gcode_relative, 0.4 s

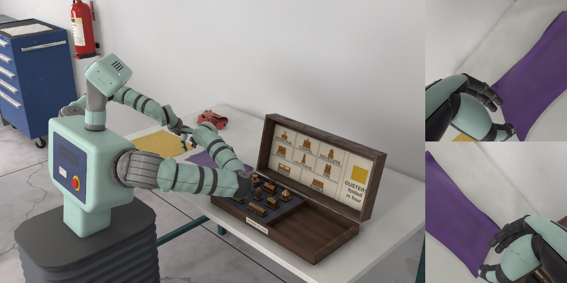R 540 -82 66, 5 1 -100, 100 -1 5, 29, tips 13 18 104, 18 60 105, 3 61 105. L 541 138 65, 5 0 -100, -100 0 -5, 30, tips 13 -18 104, 18 -61 105, 3 -60 105. Base. Camera -559 -1291 953, 59 68 -43, 75 -66 -3

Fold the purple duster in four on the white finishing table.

T1 G91 G1 X5.9 Y0.0 Z-8.3 A-0.2 B-1.1 C0.0 S31.8
T1 M100 (thumb) -0.2 -1.0 0.0
T1 M100 (index) 0.0 0.9 0.0
T1 M100 (middle) 0.0 0.9 0.0
T2 G91 G1 X4.1 Y-0.1 Z-8.3 A0.1 B-0.7 C0.0 S32.1
